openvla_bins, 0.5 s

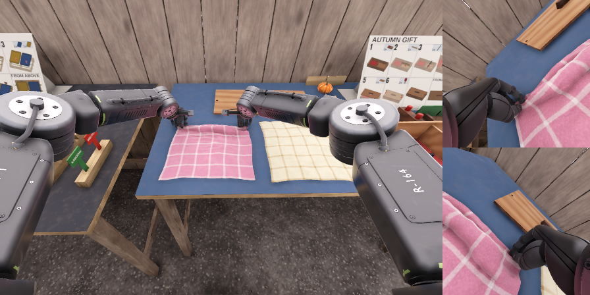R 79 -86 739, 0 69 72, 2 -72 69, 0, tips 12 44 100, 18 45 104, 4 45 104, -10 42 102, -24 44 92. L -160 -84 736, 0 69 72, -1 72 -69, 0, tips 14 -42 101, 25 -45 104, 3 -47 104, -11 -44 102, -23 -46 92. Base. Head 0 46. Camera 482, 0 -70 -72

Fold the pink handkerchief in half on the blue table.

128 127 127 128 128 128 0 127 126 133 128 128 130 128 126 129 128 126 128 128 126 128 128 126 128 128 128 128 0 128 127 128 128 129 128 128 129 127 128 128 128 128 129 128 128 128 128 128 128
